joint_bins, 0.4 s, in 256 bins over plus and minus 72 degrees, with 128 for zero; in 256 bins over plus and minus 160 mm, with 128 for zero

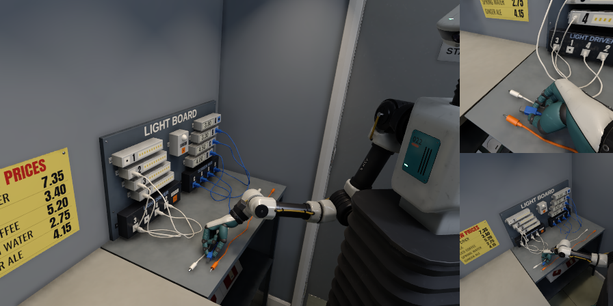R joints 7 6 90 18 -50 34, 534 -209 19, 24 53 -81, 90 -43 -2, 2, tips 16 34 124, 16 59 125, 7 44 66, -9 40 58, -21 40 53. Torso joints 457. Base. Camera 631 581 701, -16 -91 -38, -99 15 6

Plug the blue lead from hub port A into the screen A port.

128 128 132 127 124 129 0 127 115 135 125 140 135 128 129 126 127 129 127 128 129 127 128 128 128 128
